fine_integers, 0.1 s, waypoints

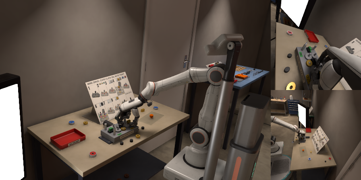R 511 116 54, 5 3 -100, 81 58 6, 17, tips 24 40 155, 24 92 157, 9 64 89, -14 61 80, -32 60 72. Base. Camera -326 1218 794, 55 -77 -34, -80 -60 6
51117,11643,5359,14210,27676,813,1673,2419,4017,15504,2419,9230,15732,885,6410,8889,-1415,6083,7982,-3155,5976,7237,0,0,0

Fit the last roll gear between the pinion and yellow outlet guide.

51130,11620,5400,14189,27690,823,176,2419,4415,15305,2519,8828,15531,884,6415,8969,-1435,6070,8051,-3106,5977,7218,27,-56,0
